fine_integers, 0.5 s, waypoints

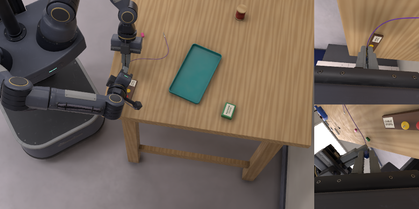R 370 285 888, -68 53 -50, 11 -61 -79, 11. L 346 305 877, 39 -31 -87, 61 79 0, 3. Camera 1112 -21 2438, -33 21 -92, 50 87 1
36996,28541,88806,-21365,-5292,7881,1098,34615,30511,87659,8521,24963,-2307,261

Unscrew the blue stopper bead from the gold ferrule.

37096,28511,88891,-21360,-5227,7917,2440,34551,30508,87580,8521,24996,-2294,30
